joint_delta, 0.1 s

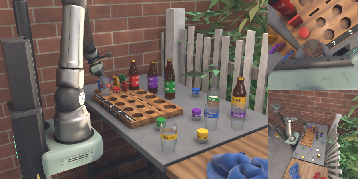R joints -41 13 18 122 -33 49 112, 322 300 88, 30 -17 -94, -50 -86 0, 55. Torso joints 413. Base. Camera -235 -1000 522, 47 83 -32, 86 -50 -3

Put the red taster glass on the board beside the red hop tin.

R497505499504495494507496
